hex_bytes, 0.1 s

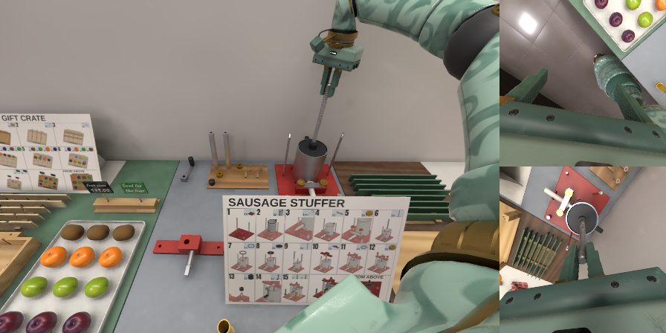R 230 251 584, 1 100 0, -71 0 71, 14. L -511 282 -79, 0 100 1, 87 0 49, 110. Base. Camera 625, 0 69 72, 100 0 0

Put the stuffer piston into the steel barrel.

80280084F800800800FF7800800800800800800000800800800
